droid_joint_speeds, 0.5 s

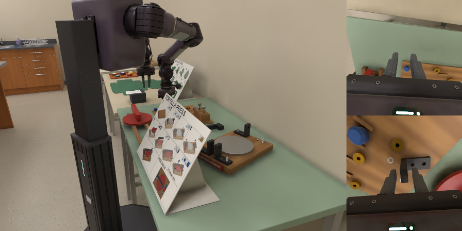R joints 79 -8 -119 70 -60 -1 67, 420 77 885, 0 0 -100, -97 -22 0, 32. L joints 96 56 -122 97 -63 0 15, 465 320 970, 0 0 -100, 91 -42 0, 25. Torso joints 877. Base. Camera -546 -966 1396, 65 67 -37, 71 -70 -2

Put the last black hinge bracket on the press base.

[0.00, 0.00, 0.00, 0.00, 0.00, 0.00, 0.00, 1.00, 0.00, 0.00, 0.00, 0.00, 0.00, 0.00, 0.00, 0.78, 0.000, 0.000, 0.000, 0.000]
